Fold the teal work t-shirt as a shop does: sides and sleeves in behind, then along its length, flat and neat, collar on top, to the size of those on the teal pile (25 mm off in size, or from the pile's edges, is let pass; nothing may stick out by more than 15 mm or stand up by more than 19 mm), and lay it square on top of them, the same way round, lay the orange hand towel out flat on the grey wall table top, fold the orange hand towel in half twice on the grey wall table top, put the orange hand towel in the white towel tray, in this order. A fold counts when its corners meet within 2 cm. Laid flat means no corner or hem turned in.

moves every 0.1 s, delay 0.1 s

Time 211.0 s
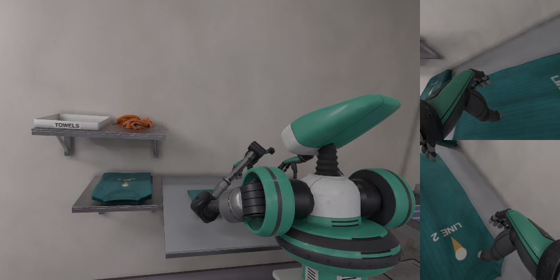C511 R616603556493600500434496575076t515502625i521592626m504592625r487593622l473591608e679607487 L551603524509599509546504411075t515498624i521408625m504408625r488408622l473409609e505609458

L500498499
hold
R500502499
hold
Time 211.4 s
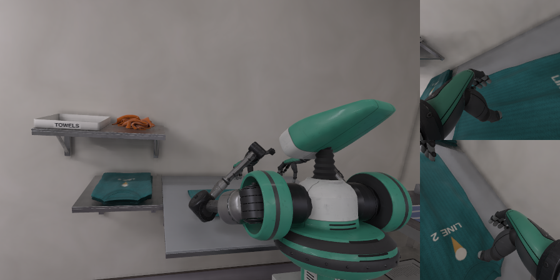C511 R617603555493600501435495575076t515502625i521592626m504592625r487593622l473591608e679608488 L551603524508599510546505411075t515498624i521408625m504408625r488408622l473409609e503609459

hold
B500499503
B499495511
B498488522
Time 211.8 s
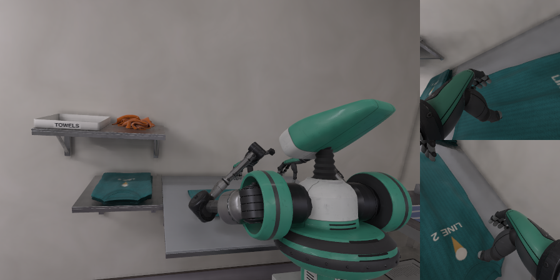C511 R616603556493600500434495575076t515502625i521592626m504592625r487593622l473591608e679608488 L551603524508599510546505411075t515498624i521408625m504408625r488408622l473409609e503609459

B497481534
B496476546
L502500500 B495471557
B495466566
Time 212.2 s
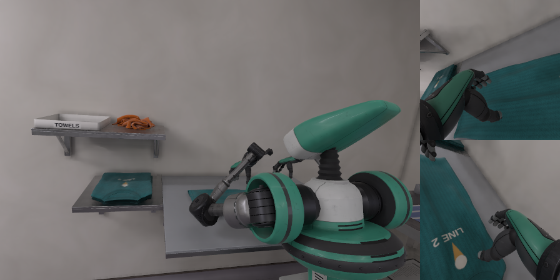C511 R609603557493600500428495569076t515502625i521592626m504592625r487593622l473591608e678608495 L547603520507599511554505416075t515498624i521408625m504408625r488408622l473409609e505609451

B495462573
B495459578
B495457582
B495456584
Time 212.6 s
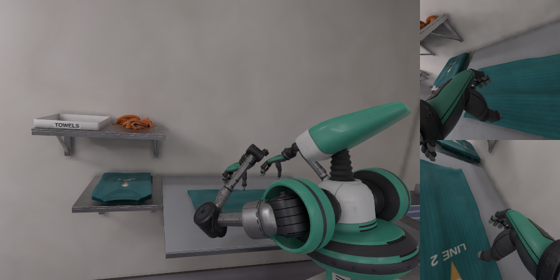C511 R592603558493600498416495554076t515502625i521592626m504592625r487593622l473591608e672608510 L539603509505599512569505428075t515498624i521408625m504408625r488408622l473409609e511609433

B494456584
B494457582
B495459578
B495463571
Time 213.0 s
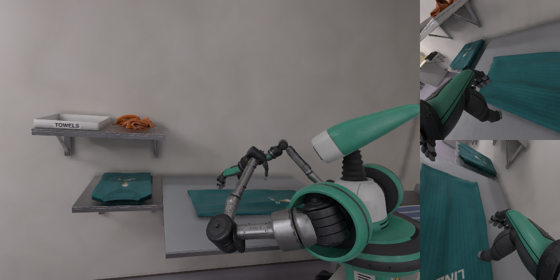C511 R573603554494600497406495532076t515502625i521592626m504592625r487593622l473591608e661608527 L532603494502599513584505446075t515498624i521408625m504408625r488408622l473409609e523609414

B495467563
B496472554
B497477544
B497483532
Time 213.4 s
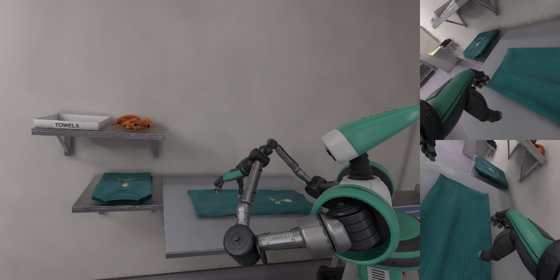C511 R558603549494600495401495515076t515502625i521592626m504592625r487593622l473591608e650608538 L530603482500599513592505462075t515498624i521408625m504408625r488408622l473409609e535609402

B498490520
hold
hold
hold
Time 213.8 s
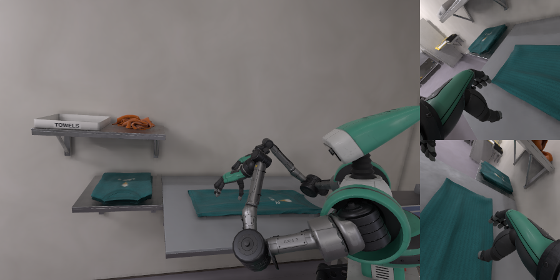C511 R554603546494600495400495508076t515502625i521592626m504592625r487593622l473591608e646608541 L529603478499599513595505468075t515498624i521408625m504408625r488408622l473409609e540609398

hold
hold
Le497496497
Le490484490
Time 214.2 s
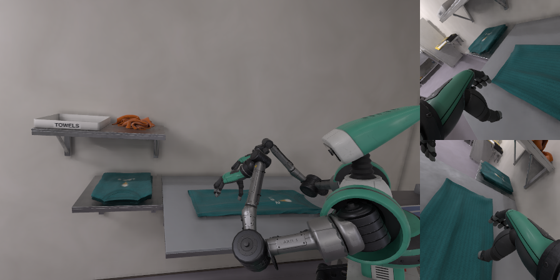C511 R553603546494600495400495508076t515502625i521592626m504592625r487593622l473591608e646608541 L529603478499599513595505468075t515498624i521408625m504408625r488408622l473409609e540609398

L500499500e485471483
Le484464480
L501499500e485461481
L501500500500501500500e488461482
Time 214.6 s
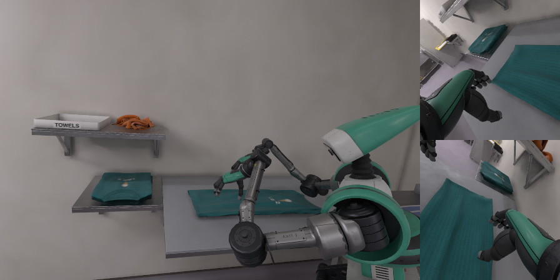C511 R553603546494600495400495508076t515502625i521592626m504592625r487593622l473591608e646608541 L529603478499599513595505469075t515498624i521408625m504408625r488408622l473409609e535599393

Le491461484
Le494460486
Le496460487
Le499460489
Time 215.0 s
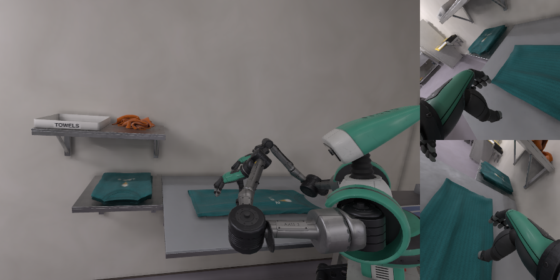C511 R553603546495600495400495508076t515502625i521592626m504592625r487593622l473591608e646608541 L529604478499599512595505468075t515498624i521408625m504408625r488408622l473409609e531583386

L501499500500500500500e501460491
Le503461492
Le504467494
hold
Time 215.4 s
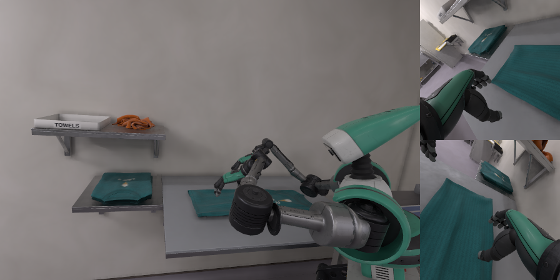C511 R553604546495600495400495508076t515502625i521592626m504592625r487593622l473591608e646609541 L529604478499599513595505468075t515498624i521408625m504408625r488408622l473409609e531567382

hold
hold
hold
Re506493505
Re514482511
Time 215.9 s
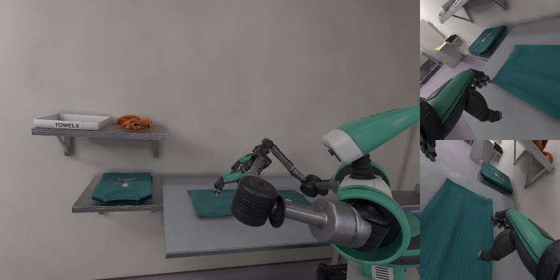C511 R553603546495600495400495508076t515502625i521592626m504592625r487593622l473591608e646609541 L529603478499599513595505468075t515498624i521408625m504408625r488408622l473409609e532563381

Re520474515
Re521471515
Re519470513
Re517471510
